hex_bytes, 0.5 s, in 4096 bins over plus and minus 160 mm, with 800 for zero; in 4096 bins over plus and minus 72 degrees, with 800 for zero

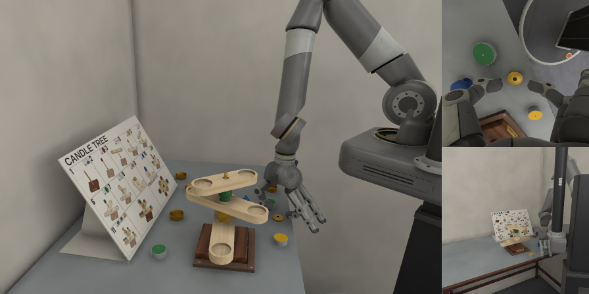R 196 522 837, 0 100 0, 80 0 -60, 46, tips 0 -36 158, 30 125 157, 0 33 160, -30 125 157. Base. Camera 544, 1 34 94, 100 -3 0

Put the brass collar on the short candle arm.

7FD8018C8800800800B2C800800800800800800800800800800800800800800800
